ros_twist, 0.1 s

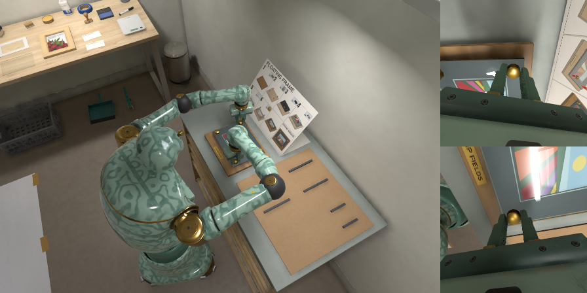R 463 -30 61, -1 0 -100, 98 -18 -1, 25. L 639 143 62, 1 -1 -100, 90 -43 1, 24. Base. Camera 24 -524 1201, 32 44 -84, 79 -61 -2

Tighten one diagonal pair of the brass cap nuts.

right_twist: {linear: {x: -0.001, y: -0.004, z: -0.001}, angular: {x: -0.06, y: -0.05, z: -2.23}}
right_gripper: {position: 0.000}
left_twist: {linear: {x: 0.000, y: 0.000, z: 0.000}, angular: {x: 0.02, y: -0.03, z: -2.19}}
left_gripper: {position: 0.000}
cmd_vel: {linear: {x: 0.000, y: 0.000}, angular: {z: 0.00}}
